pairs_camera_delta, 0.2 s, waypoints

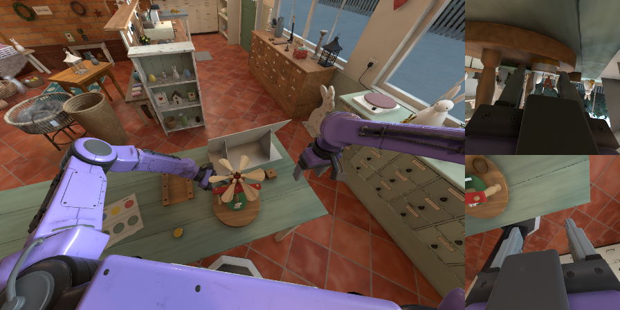R 259 66 538, 0 62 78, 98 -15 12, 70. L -44 160 766, 79 50 36, 20 -76 61, 52. Base. Camera 1530, 0 -62 -78

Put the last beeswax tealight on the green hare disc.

R: position x=+0 y=+0 z=+0 | L: position x=-17 y=-12 z=-9 rotation rx=+0.0 ry=+0.0 rz=+0.0 | base forward=+0 left=+0 turn_left=+0.0
